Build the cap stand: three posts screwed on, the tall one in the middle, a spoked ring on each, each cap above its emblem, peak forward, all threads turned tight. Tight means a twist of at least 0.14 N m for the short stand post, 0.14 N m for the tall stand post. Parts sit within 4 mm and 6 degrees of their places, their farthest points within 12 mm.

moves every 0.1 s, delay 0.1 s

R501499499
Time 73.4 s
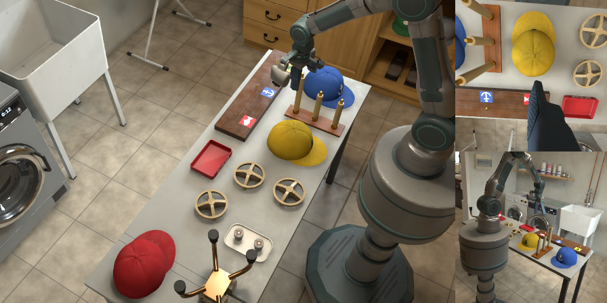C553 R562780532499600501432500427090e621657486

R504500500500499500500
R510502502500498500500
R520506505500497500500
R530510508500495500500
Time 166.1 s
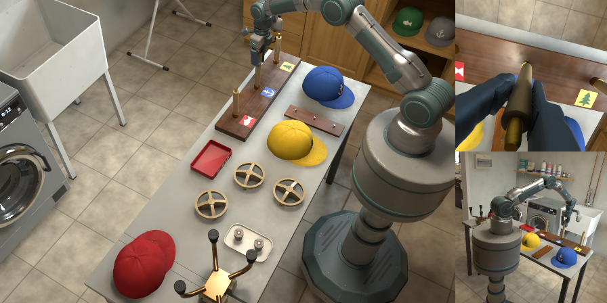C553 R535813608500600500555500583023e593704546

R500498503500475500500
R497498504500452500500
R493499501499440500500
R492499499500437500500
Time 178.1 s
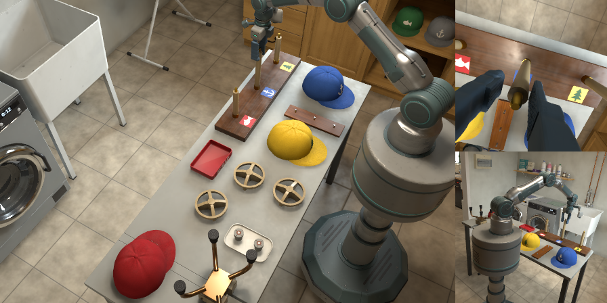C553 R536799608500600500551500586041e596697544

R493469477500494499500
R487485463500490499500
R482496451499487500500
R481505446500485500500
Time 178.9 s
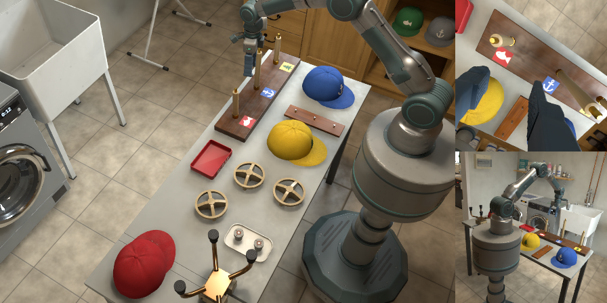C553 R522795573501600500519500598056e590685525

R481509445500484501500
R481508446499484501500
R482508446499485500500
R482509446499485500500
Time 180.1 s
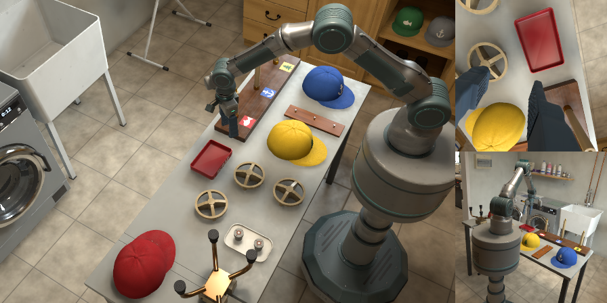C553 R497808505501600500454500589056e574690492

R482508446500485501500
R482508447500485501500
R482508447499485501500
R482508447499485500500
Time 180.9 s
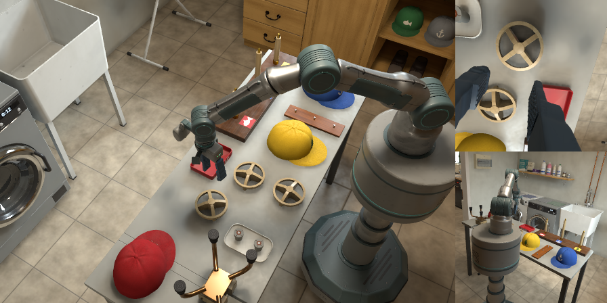C553 R480818462501600500421500562056e564707470

R494536479500494501500
R498543490499497501500
R501543497
R502534500
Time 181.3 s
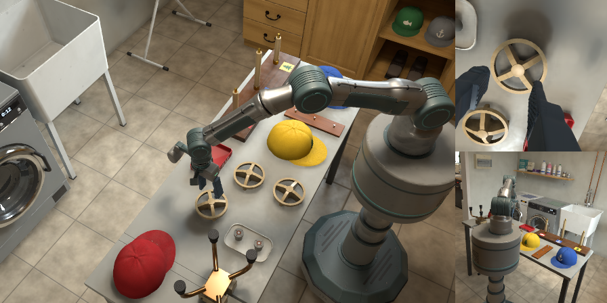C553 R478834456501600500418500557056e559721466

R502521501
R501508500
hold
hold
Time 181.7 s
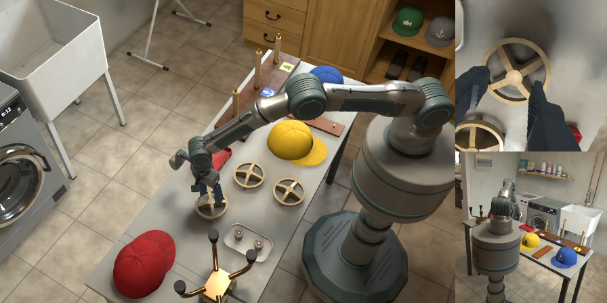C553 R478841456500600500418500557056e558725466

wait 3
R502498501
hold
R502498501
hold
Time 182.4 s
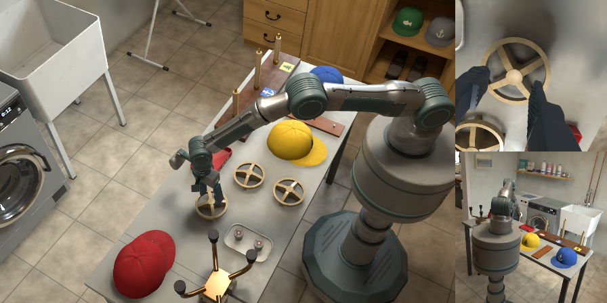C553 R478841457500600500418500557056e559725466

hold
R502502500
R502506500
R501514499
R501520499
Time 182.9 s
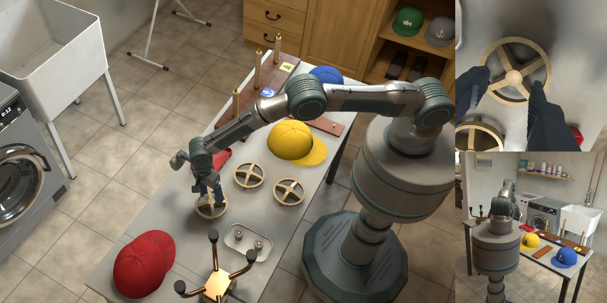C553 R478843457500600500418500557056e558727466

R503523498
R503520499
R503512499
R503505499
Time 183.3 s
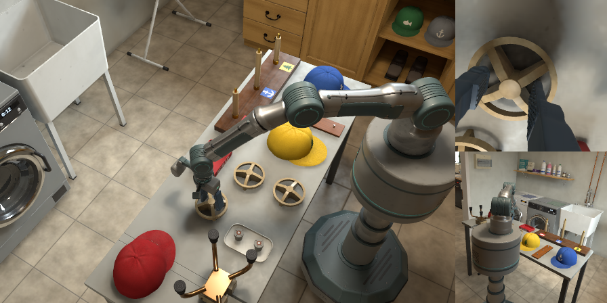C553 R479852456500600500418500557056e557734466

R502500499
hold
hold
R501498500500500500460
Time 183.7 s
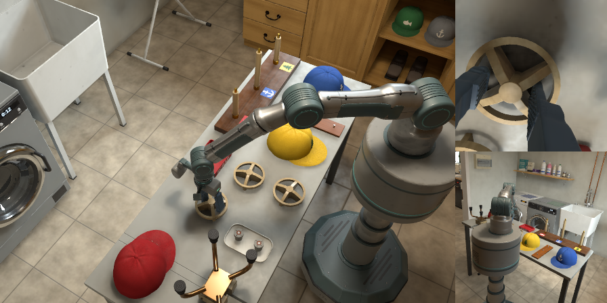C553 R479853456500600500418500557056e557734465

R501498500500500500460
R502498500500500500460
R502498501500500500490
R502498500500500500490
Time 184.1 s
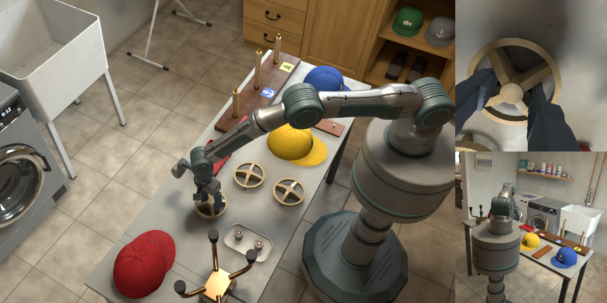C553 R479853456500600500418500557045e557734466

R501498500500500500490
hold
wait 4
R502493500
R502487500
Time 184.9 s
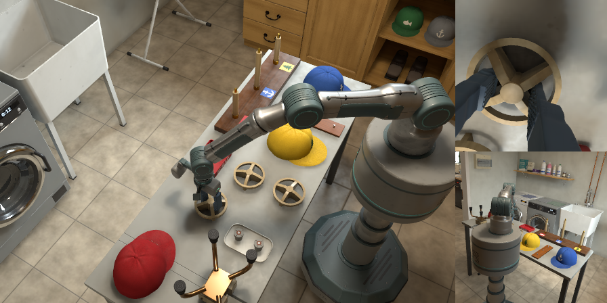C553 R479853456500600500418500557045e557734466

R501475500
R502465501
R503455505500499500500
R506453511500498500500
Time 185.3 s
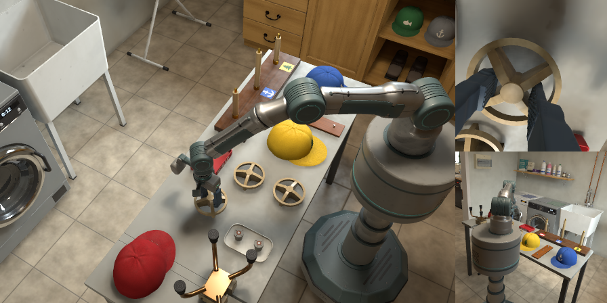C553 R479842456500600500418500557045e559723466

R510458522500496500500
R514466533500495499500
R518474543500493499500
R520478548500492499500
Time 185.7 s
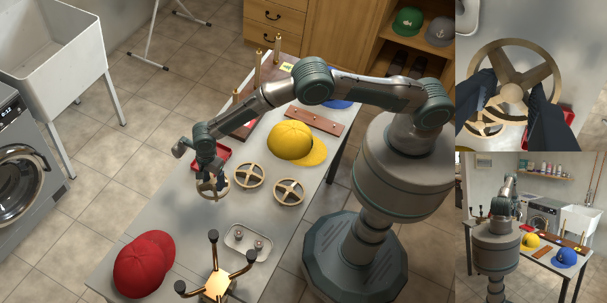C553 R483827466500600500414500552045e563708473

R521480550500492500500
R521479551500492500500
R521479551500492500500
R521480551500491500500
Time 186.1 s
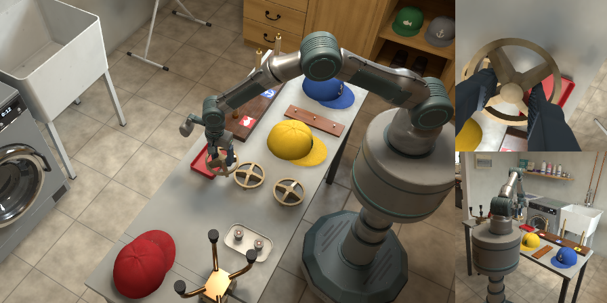C553 R491819487500600500409500541045e569696485

R521480551501491499500
R521480551501492499500
R521480551500492500500
R521480551500492500500
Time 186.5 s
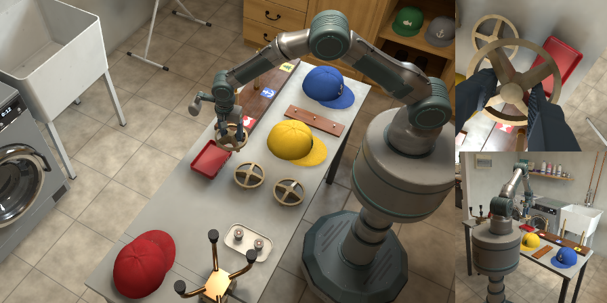C553 R500811508500600500404500529045e575688495

R521480551500492500500
R521480550500492499500
R521480551500491500500
R520479551501491500500
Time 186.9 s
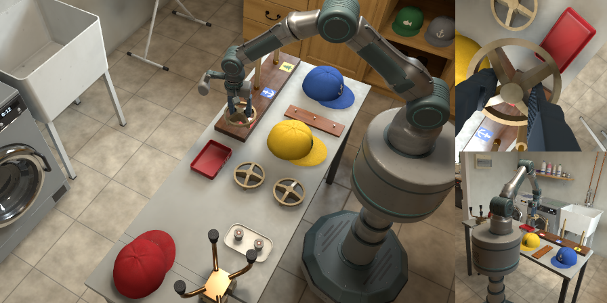C553 R508804529500600499402500518045e582683506

R521480551501492500500
R521480551500492500500
R521480551500492500500
R521480551500492500500
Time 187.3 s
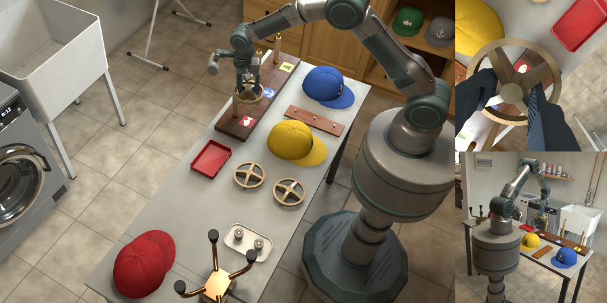C553 R517796551499600499400499505045e589680515

R521481550501491500500
R520480551501491500500
R521480551500492500500
R521480551500492500500
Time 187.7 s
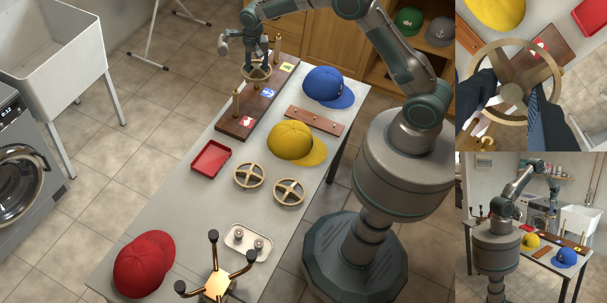C553 R525788572499600500400499492045e595680524

R521481551500492500500
R520481550501492500500
R519482546501492500500
R517484540500493500500
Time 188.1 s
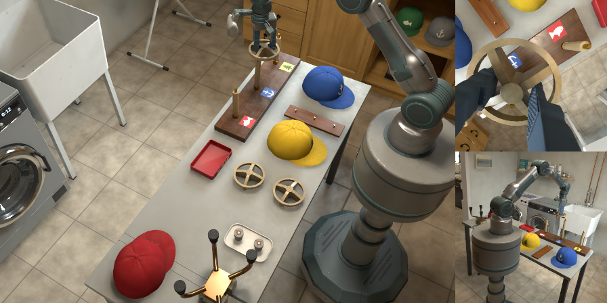C553 R533781593499600500402499481045e600683533

R513488530500495500500
R508492519501497500500
R504495508
hold
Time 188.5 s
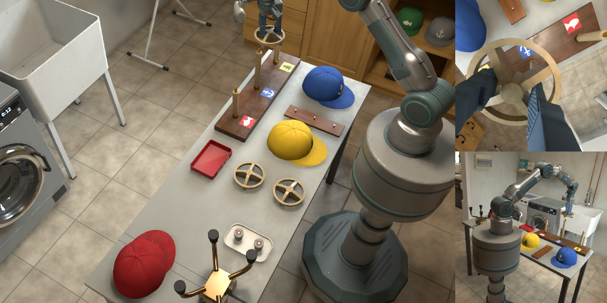C553 R538777604499600500403499474045e601685538

R501499499500500499500
hold
hold
R500498498
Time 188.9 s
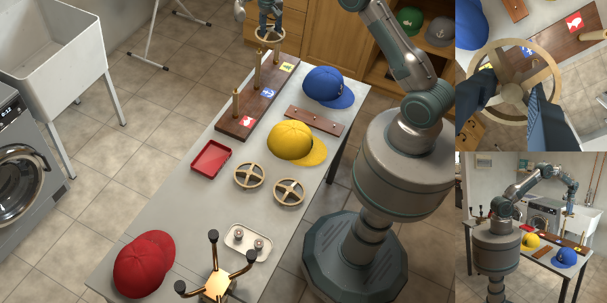C553 R538777605500600500403500474045e601686538

hold
R500498497
R500498497
hold
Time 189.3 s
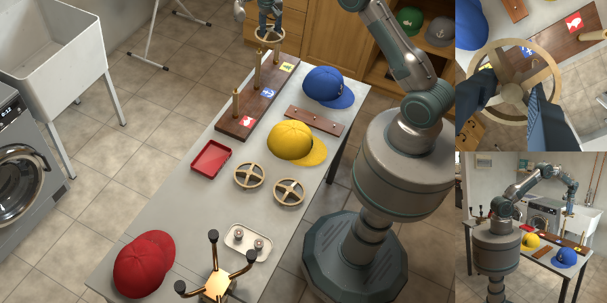C553 R538777604500600500403500474045e601685538

hold
hold
B501498500
B504491500
B509478500
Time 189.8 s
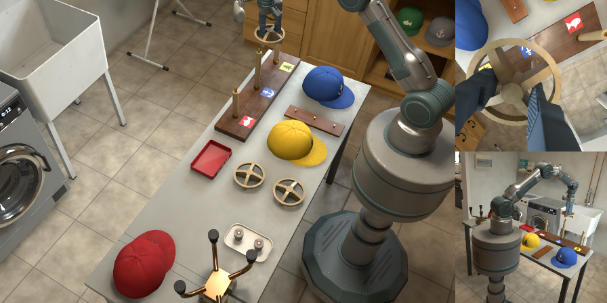C553 R538777604500600500403500474045e601685539

B515464500
R503500503 B520452500
B523446499
B524444499
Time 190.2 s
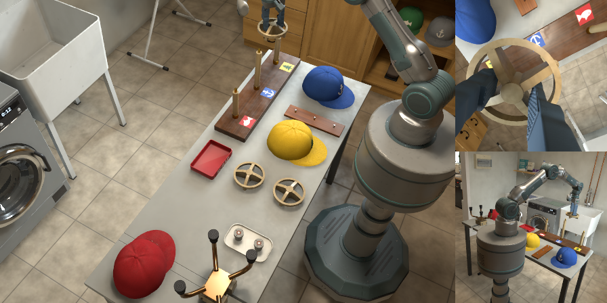C553 R544777621500600500403500474045e608686557

B523446499
B521452500
B516462500
B510476500
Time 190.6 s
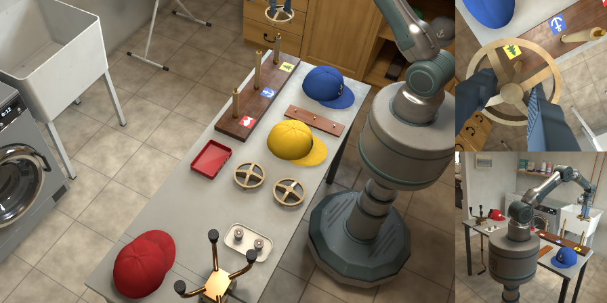C553 R552777643500600500403500474045e615685577

B504490500
hold
hold
hold
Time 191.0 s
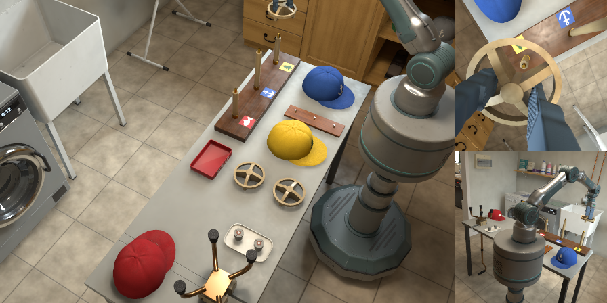C553 R553777646500600500403500474045e616685580

hold
hold
hold
R501499498
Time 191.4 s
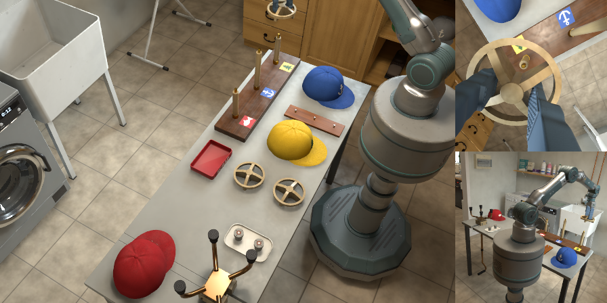C553 R553777647500600500403500474045e616686580

R501505499
R500514499
R500527499
R500537499
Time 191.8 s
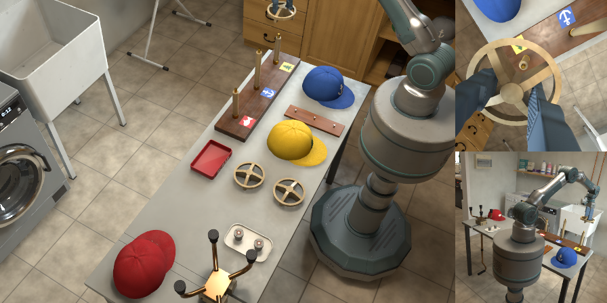C553 R553781646500600500403500474045e615688581

R500541499
R500538499
R501528498
R501517498
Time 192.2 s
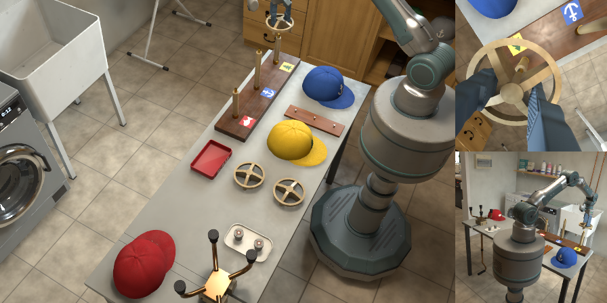C553 R553798647500600500403500474045e612694584

R501506499
R501501499
hold
hold
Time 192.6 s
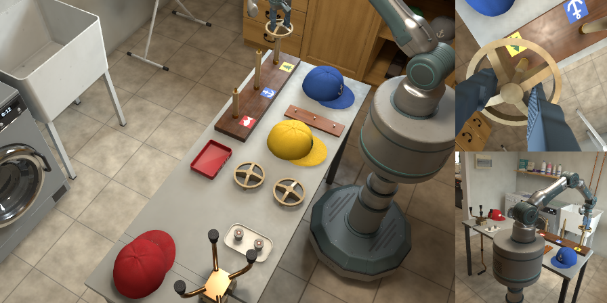C553 R553801646500600500403500474045e612695584

hold
hold
R501498500
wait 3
R501499499
hold
R501501498
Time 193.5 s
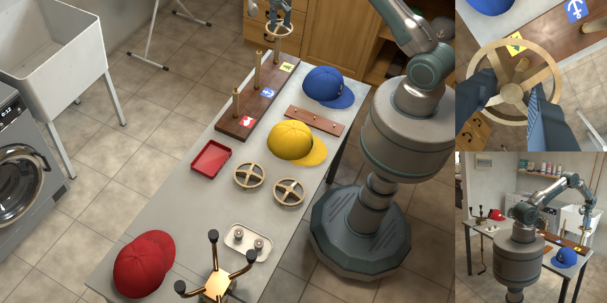C553 R553801647500600500403500474045e612695584

R501502498
R501504498
R501504498
R501505499
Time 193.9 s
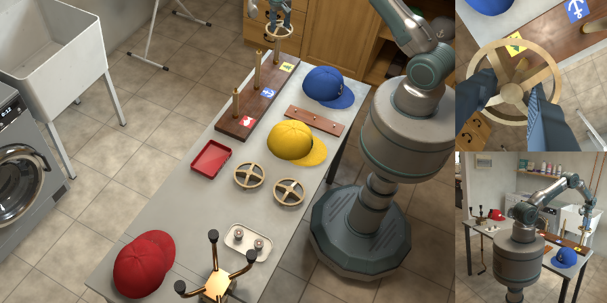C553 R553803646500600500403500474045e612695585

R501505499
R501507499
R501507499
R501508500
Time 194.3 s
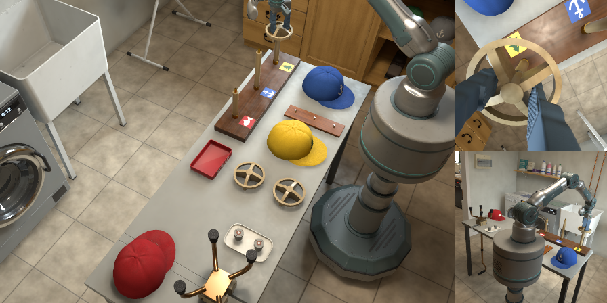C553 R553804646501600500403501474045e611697585

R501509500
R501510500
R501510499
R501510499
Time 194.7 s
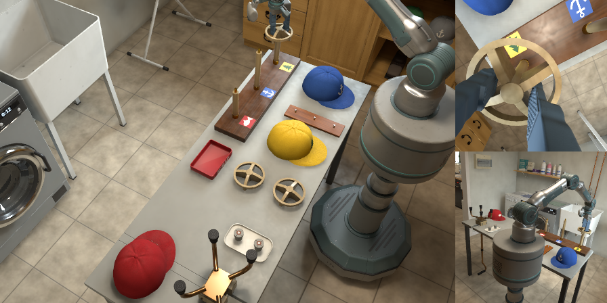C553 R553807646501600500403501475045e610698585

R501509499
R501510500
R501512500
R501513500
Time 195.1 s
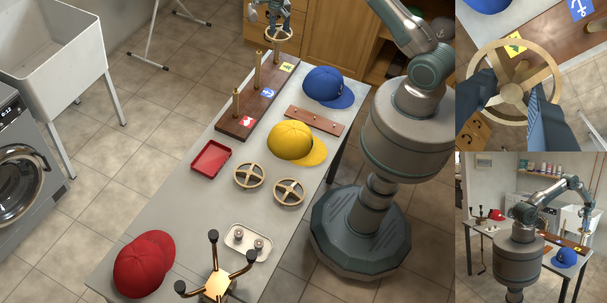C553 R553807646501600501403501475045e610699586

hold
hold
hold
R501505500499499502500
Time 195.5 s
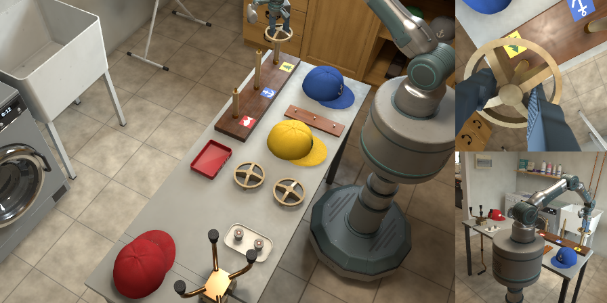C553 R553809646501600501403501475045e610699586

R501502500499499502510
hold
hold
hold
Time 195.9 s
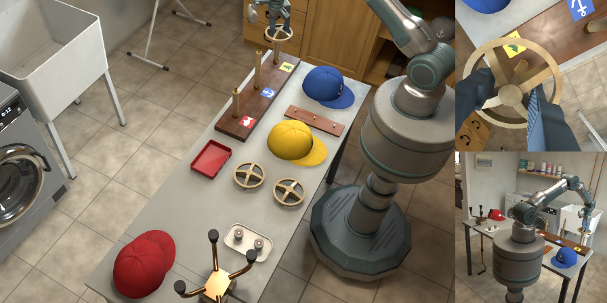C553 R552809646500600500403500474055e610699586

hold
R502497498
hold
hold
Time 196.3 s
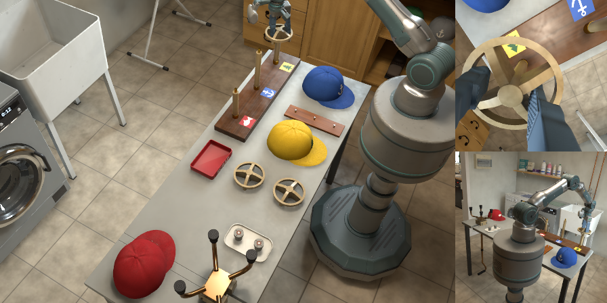C553 R553809646499600500403499474056e611698586

hold
R501496499
R500491499
R499481499
R499470498
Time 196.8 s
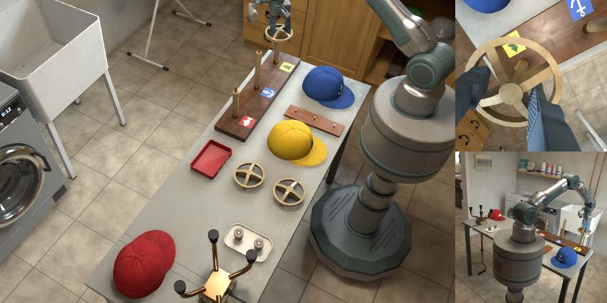C553 R552806646499600500403499474056e611697585

R499462494
R500462487
R500472475
R501485463500501500500
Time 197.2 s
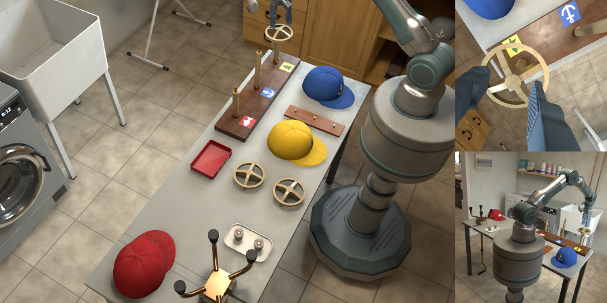C553 R552792641499600500403499474056e614688580

R501499452
R501508446
R501513442499501500500
R501513442
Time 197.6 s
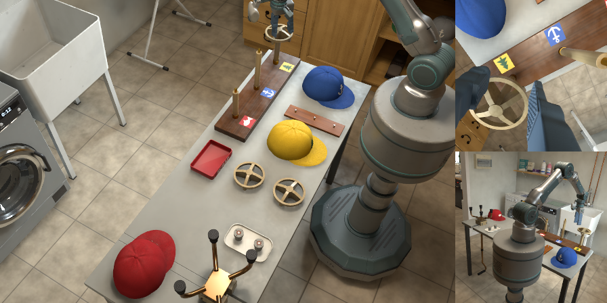C553 R552795620499600500403499475055e614678569

R502512442500501500500
R502512443500501499500
R502512442
R501512443499501500500
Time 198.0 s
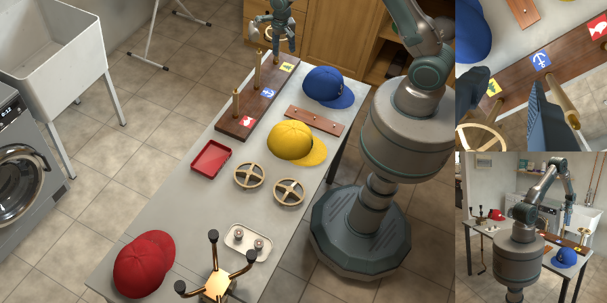C553 R552800597500600500403500477056e613673558

R502512443
R502512443500501500500
R502512443500501500500
R502512443
